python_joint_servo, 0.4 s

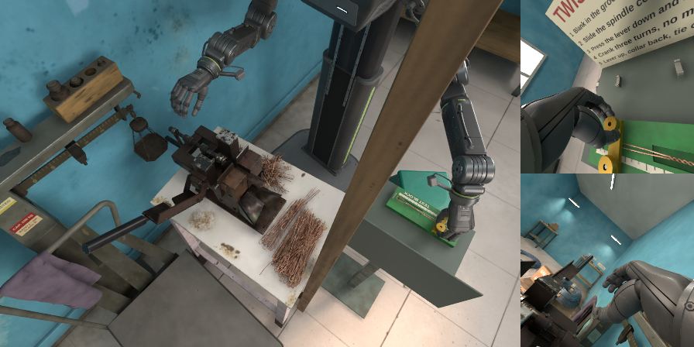R joints 2 12 -21 118 -6 -38 17, 535 -83 286, 64 18 -74, 72 20 67, 35, tips 12 15 105, 18 63 106, 3 63 105, -10 64 102, -23 65 92. L joints -31 16 49 100 28 -58 7, 206 570 80, -8 -7 -99, -67 -73 11, 19, tips 13 -21 104, 20 -53 105, 5 -53 105, -8 -35 48, -18 -35 43. Torso joints 860. Base. Camera 771 460 925, -33 -38 -87, -73 69 -2
right.servo_j([0.033, 0.213, -0.369, 2.063, -0.096, -0.658, 0.304])
right.gripper.move(0.035)
right.move_thumb(0.012, 0.015, 0.105)
right.move_index(0.018, 0.063, 0.106)
right.move_middle(0.003, 0.063, 0.105)
right.move_ring(-0.010, 0.064, 0.102)
right.move_little(-0.023, 0.065, 0.092)
left.servo_j([-0.533, 0.273, 0.847, 1.738, 0.494, -1.013, 0.115])
left.gripper.move(0.019)
left.move_thumb(0.013, -0.021, 0.104)
left.move_index(0.020, -0.053, 0.105)
left.move_middle(0.005, -0.053, 0.105)
left.move_ring(-0.008, -0.035, 0.048)
left.move_little(-0.018, -0.035, 0.043)
torso.move(0.860)
base.move(0.000, 0.000, 0.000)

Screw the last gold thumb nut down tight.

right.servo_j([0.034, 0.212, -0.369, 2.065, -0.097, -0.663, 0.304])
right.gripper.move(0.036)
right.move_thumb(0.012, 0.015, 0.104)
right.move_index(0.018, 0.064, 0.105)
right.move_ring(-0.010, 0.063, 0.102)
left.servo_j([-0.713, 0.631, 0.721, 1.446, 1.422, -1.004, -1.115])
left.gripper.move(0.004)
left.move_thumb(0.014, -0.036, 0.100)
left.move_index(0.019, -0.048, 0.103)
left.move_middle(0.005, -0.047, 0.102)
left.move_ring(-0.009, -0.036, 0.047)
torso.move(0.859)
